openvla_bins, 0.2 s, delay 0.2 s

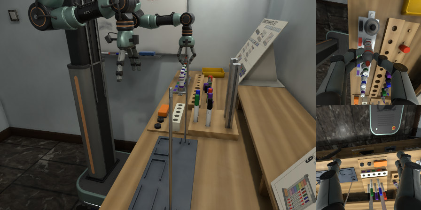R -109 -123 779, 2 91 41, 31 -39 87, 126, tips 0 -75 146, 12 74 147, -12 74 147. L 166 -257 1241, 2 92 40, 99 5 -15, 20, tips 0 20 146, 12 -17 147, -12 -17 147. Base. Camera 1201, -2 -91 -41

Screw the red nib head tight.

128 128 128 128 128 128 255 128 128 128 128 128 128 128 128 128 128 126 126 128 124 127 40 128 134 130 128 123 130 128 123 130 128 128 128
